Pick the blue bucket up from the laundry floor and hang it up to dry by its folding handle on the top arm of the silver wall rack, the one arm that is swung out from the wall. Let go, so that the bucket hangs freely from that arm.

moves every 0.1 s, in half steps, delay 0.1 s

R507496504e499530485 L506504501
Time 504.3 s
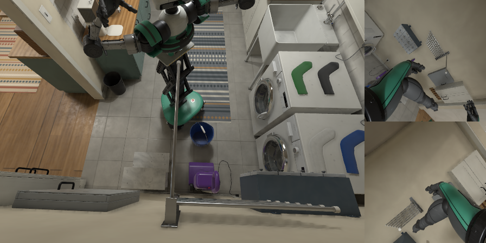C569 R442606397566505425429472435096t515488623i521606624m504606625r487607622l472604602e378673430 L558605448415512448447471580096t515512623i521394624m504394625r487393622l472396602e601674521

R514500501503494505500t500506501i500494501m500494500r500494500l500496502
R535512499507482518500t500511501i500489501m500488500r500488500l500491504
R564528497510464531500t500511501i500488501m500488500r500488500
R587540491514450542500t500512500i500488500m500488500r500488500
R602546488517442546500t500512500i500489500m500488500r500488500l501494503e527530426
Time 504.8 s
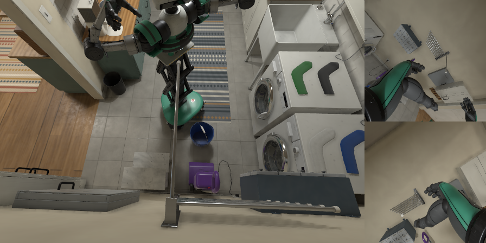C569 R449612397576519438446466423080t515499624i521593626m504594625r488594622l472596606e380674426 L558605449415512448447471580096t515512623i521394624m504394625r487393622l472396602e601674522

R608550489518442544500t500511500i500490500m500489500r500489500l501490503e520522453
R608552491518442540500t500511500i500496500m500497500r500494500l501490502e516520462
R606554491517444536500t500501500m500499500r500499500l500495501e521520455
R605568466522454533500t500504500i500497500m500498500r500499500l500498500e542530423
R608572483518450534500t501515498i500490499m500493499e552530417
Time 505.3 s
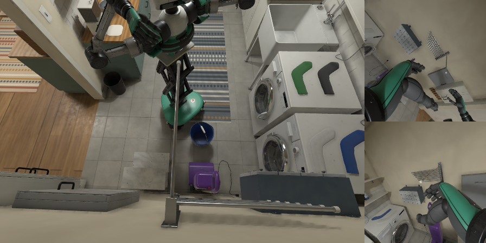C569 R474629395582555486504470405056t515512624i521583626m504584625r488583622l473586609e386675413 L558605449415512448447471580096t515512623i521394624m504394625r487393622l472396602e601674521

R611562498512448529500t499500500i500499500m500498500
R602564498510452522500t500496500i500502500
R594576490511462518500
R587582491509466516500
R586586489505470513500
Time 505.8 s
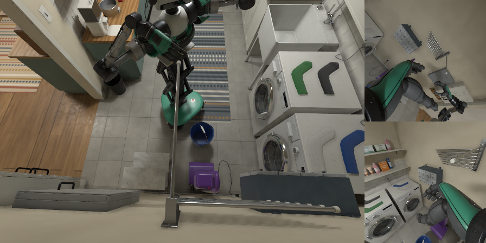C569 R497649394566572523546485413053t515513624i521581625m504581625r488582622l473584609e399679395 L558605448415512448447471580096t515512623i521394624m504394625r487393622l472396602e601674521

R585590485504474509500t500499500
R583594482501478506500
R581598484498480502500
R576600489494484499500
R569602490490486498500
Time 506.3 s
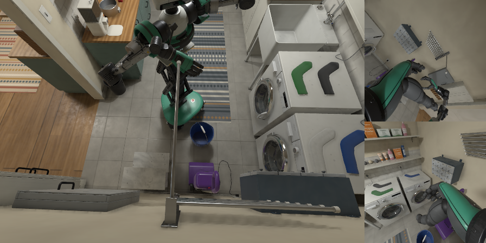C569 R516673392554575537566489425054t515512624i521581625m504581625r488582622l473584609e405683391 L558605448415512448447471580096t515512623i521394624m504394625r487393622l472396602e601674521

R565604493488488498500
R563608490487490495500
R559610490483494492500
R555612489482494490500
R551614492480494490500
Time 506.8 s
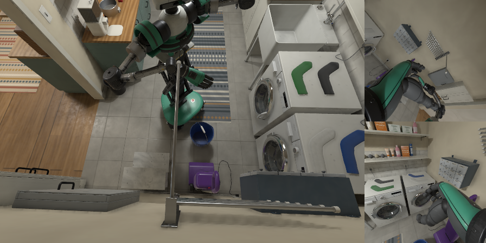C569 R531699391554577533572477435054t515512624i521581625m504582625r488582622l473584609e409689388 L558605448415512448447471580096t515512623i521394624m504394625r487393622l472396602e601674521

R546614493479492492500
R544616495479492492500
R540618494478492489500
R536620495478490489500
R532620494477488491500
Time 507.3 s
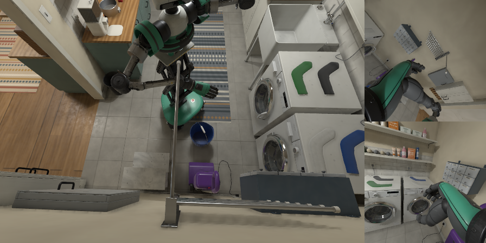C569 R542727390559577524575460447054t515512624i521581625m504582625r488582622l473584609e414700387 L558605448415512448447471580096t515512623i521394624m504394625r487393622l472396602e601674521

R530620494477488491500
R528620493477486491500
R522622494479482492500
R517622495481480492500
R513620495481478494500
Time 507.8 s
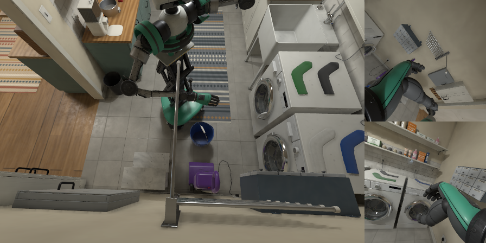C569 R548757389562577518577445468054t515512624i521581625m504582625r488582622l473584609e420715389 L558605448415512448447471580096t515512623i521394624m504394625r487393622l472396602e601674521

R511622496481476494500
R507620497481472494500e524538513
R502622500482470496500e530540514
R498620500482468496500
R494618501482466496500
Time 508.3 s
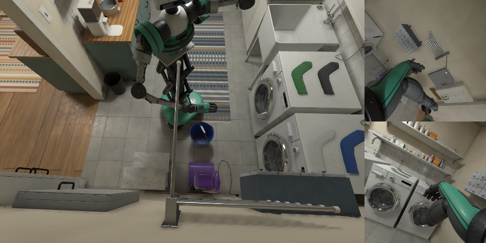C569 R549788389561577520579438497054t515512624i521581625m504582625r488582622l473584609e430726391 L558605448415512448447471580096t515512623i521394624m504394625r487393622l472396602e601674521

R485618501482466498500
R482618500482464498500
R482602500484468499500
R485578501486476499500
R490546500490488500500
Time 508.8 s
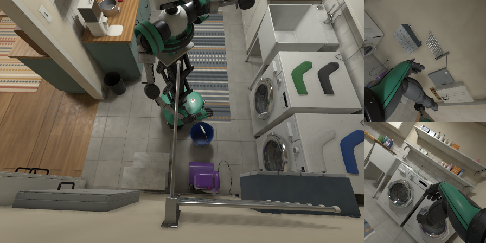C569 R544815390557578527572437530054t515512624i521581625m504582625r488582622l473584609e449736397 L558605448415512448447471580096t515512623i521394624m504394625r487393622l472396602e601674521

R496522499
hold
hold
hold
R504504499
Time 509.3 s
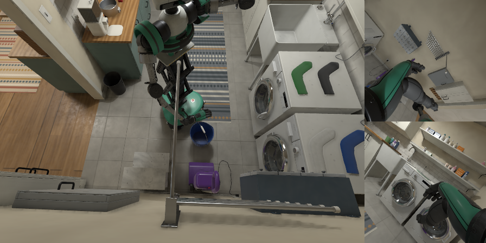C569 R543819390556579526571438534054t515512624i521581625m504582625r488582622l473584609e454738399 L558605448415512448447471580096t515512623i521394624m504394625r487393622l472396602e601674521

hold
R504508501 L506506499
R502514500e488510500 L506514499e497496487
R502522500e486520499 L506522499e497504487
R502532498e482532496 L506530499e497514485
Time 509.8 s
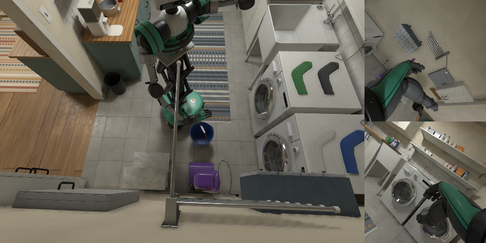C569 R543820390556579526571438534054t515512624i521581625m504582625r488582622l473584609e455739400 L558606448415512448447471580096t515512623i521394624m504394625r487393622l472396602e601675522

R504538499e481538494 L506536499e497518483
R504544499e483544494 L507544497e497526483
R504550499e486546499 L509548498e499530485
R502556500e493550503 L508554500e500536488
R502552500502498500500e490548500 L506550499e500532488
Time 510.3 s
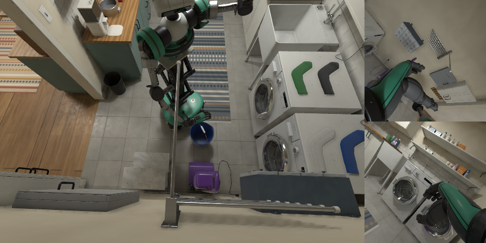C569 R543831390556579526571439534054t515512624i521581625m504582625r488582622l473584609e455749400 L558617448415512448447471580096t515512623i521394624m504394625r487393622l472396602e601685521

R502548500e483546494 L506548499e499530484
R502548498e479546492 L508548500e500530482
R502548498e477546491 L506548499e502530482
R504548499e477546491 L506546499e502528482
R502552500e479548494 L506550499e502532480
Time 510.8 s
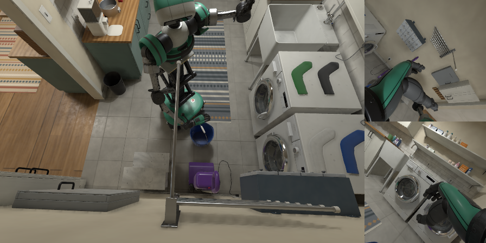C569 R543843390556579527571438534054t515512624i521581625m504582625r488582622l473584609e455761400 L558629448415512448447471580096t515512623i521394624m504394625r487393622l472396602e602697521

R502548500e477546491 L506548499502500502500e502530480
R502548500500500502500e477546491 L507548497e502530480
R502550498e481546492 L507548497e504530480
R502550500e481546492 L506548499e504530480
R502546498e479544492 L506546499e504528480
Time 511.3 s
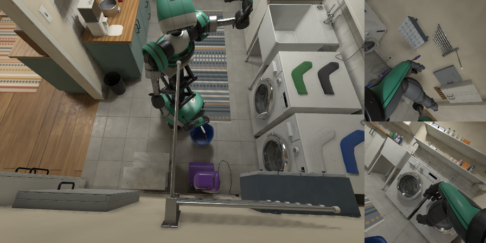C569 R543855390555579527571439534054t515512624i521581625m504582625r488582622l473584609e453774398 L559641447415512448447470579096t515512623i521394624m504394625r487393622l472396602e604709520

R502548500e481546492 L506548499e504530480
R502548500e481546492 L506548499e504530478
R502548500e480544490 L508548500e505530476
R502548498e482546490 L507548497e504530478
R502548500e481546492 L506548499e504528478
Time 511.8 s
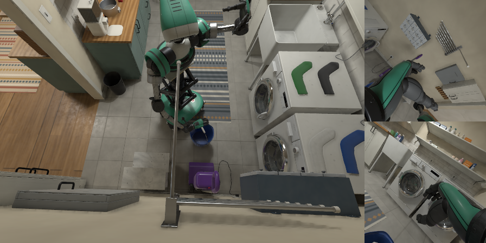C569 R543867390555579527572439534054t515512624i521581625m504582625r488582622l473584609e451786396 L559652447415512448447470579096t515512623i521394624m504394625r487393622l472396602e606720518

R502546500e481544492 L506546499e505528476
R502544500e480542490 L506544499e505526476
R502548500e482546490 L506548499e507528477
R502550500502500500500e484548491 L506552499e507530477
R502550500e484548491 L506550499e507530475
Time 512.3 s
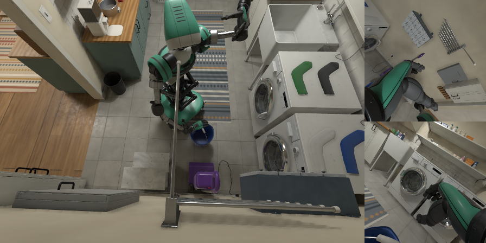C569 R543878390555579527571439534054t515512624i521581625m504582625r488582622l473584609e449797393 L559664447415512448447470579096t515512623i521394624m504394625r487393622l472396602e608732516

R502548498e484546491 L506548499e507528475
R502544500e480544490 L504544499e505524475
R502546498e482546490 L504548499e507526475
R502546500e482546490 L506548499e508526473
R502548500e482546490 L508548500e508528473
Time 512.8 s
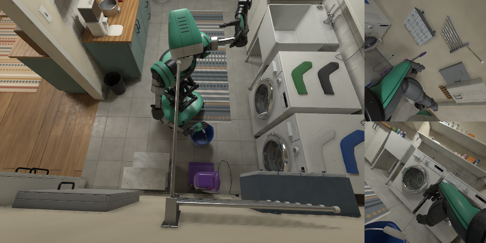C569 R543890390555579527571439534054t515512624i521581625m504582625r488582622l473584609e446810391 L559675447415512448447470579096t515512623i521394624m504394625r487393622l472396602e611743513

R502546498e482544488 L506546501e506524473
R504546501e482546488 L504546501e506526473
R502546498e482546488 L504546501e506526471
R502548500e482548490 L504548501e506526471
R502542498e480544488 L504544503e506522471
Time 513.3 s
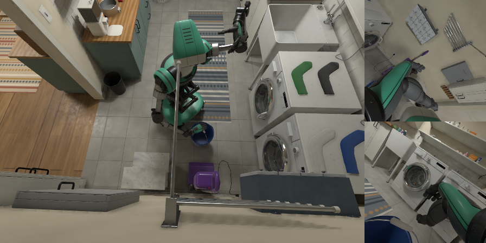C569 R543901390555579527572439533054t515512624i521581625m504582625r488582622l473584609e444822387 L559686447415512448447470579096t515512623i521394624m504394625r487393622l472396602e614754509

R502536500498500500500e476542487 L502538502e502516468
R504528499e476534487 L501530504e500508467
R502522500e483524492 L502522502e499500473
R503512496e488512498 L501512504498500500500
R502504498 L501506504
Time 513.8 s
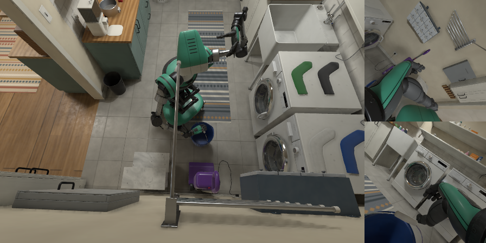C569 R543908390555579526571439534054t515512624i521581625m504582625r488582622l473584609e441832384 L559693448415512448447470579096t515512623i521394624m504394625r487393622l472396602e616762504

hold
R502506500500500500500 L506506499
hold
R502506500
R502508502
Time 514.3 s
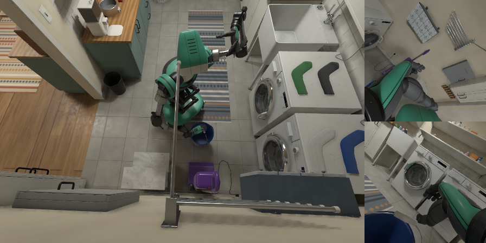C569 R543907390556579526571439534054t515512624i521581625m504582625r488582622l473584609e441832384 L558693448415512448447471580096t515512623i521394624m504394625r487393622l472396602e616762505

R502522500
R503538496
R505556495
R507568493
R511570496
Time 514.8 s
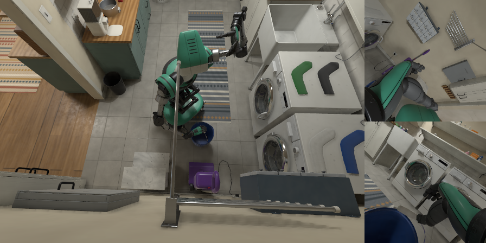C569 R544915389556579526571438534054t515512624i521581625m504582625r488582622l473584609e444836385 L558693448415512448447471579096t515512623i521394624m504394625r487393622l472396602e616763504

R515564499
R519554506500502502500
R522548511
R526544511
R526540511t500504500i500497500m500497500r500497500l500497500
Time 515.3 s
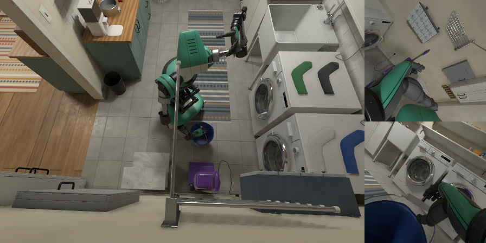C569 R548929390556579526571438534054t515512624i521581625m504582625r488582622l473584609e458844391 L558693448416512448447471579096t515512623i521394624m504394625r487393622l472396602e616763504

R523532509t500505500i500498500m500499500r500495500l500495500
R515524507t501517498i500491499m500495499
Rt500501500i500499500m500499500
Rt501511498i500493499m500495499
Rt499494501i500501501m500499501
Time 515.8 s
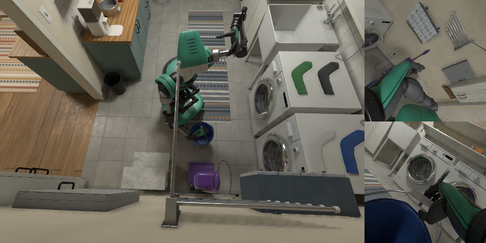C569 R552934392555579526571439534040t515522624i521576625m504578625r488577622l473579609e468846396 L558693448415512448447471579096t515512623i521394624m504394625r487393622l472396602e616763504

Ri500501500m500499500
hold
hold
R502506500
R502508500
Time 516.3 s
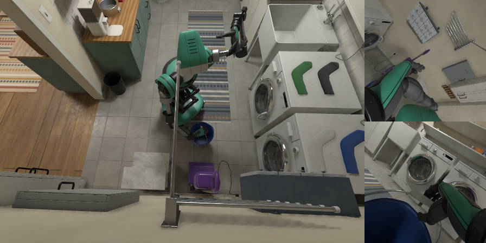C569 R552934392555579526572439534044t515518624i521576625m504576625r488577622l473579609e468846395 L558693448415512448447471579096t515512623i521394624m504394625r487393622l472396602e616763504

hold
hold
Rt500501500r500499500
Rt500505500i500496500m500496500r500495500l500495500
Rr500495500
Rt500505500i500496500m500496500r500495500l500495500
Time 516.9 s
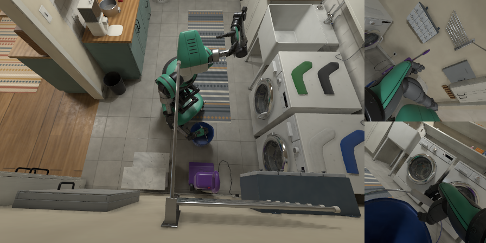C569 R552935392555579526572439534039t515520624i521574625m504574625r488574622l473577609e469847396 L558693448415512448447471579096t515512623i521394624m504394625r487393622l472396602e616763504

Rt500504500i500496500m500496500r500495500l500495500
Rt500504500i500496500m500496500r500495500l500495500
Rt500504500i500496500m500496500r500495500l500495500
Rt500505500i500496500m500496500r500495500l500495500
Rt500505500i500496500m500496500r500495500l500495500
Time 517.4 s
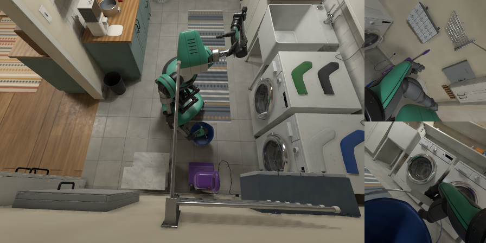C569 R552935392555579526572439534027t515526625i521568625m504568625r488567622l473569609e469847396 L558693448415512448447471579096t515512623i521394624m504394625r487393622l472396602e616763504

Rt500505500i500496500m500496500r500495500l500495500
Rt500505500i500496500m500496500r500495500l500495500
Rt500505500i500496500m500496500r500495500l500495500
Rt500505500i500496500m500496500r500495500l500495500
Rt500505500i500496500m500496500r500494500l500495500
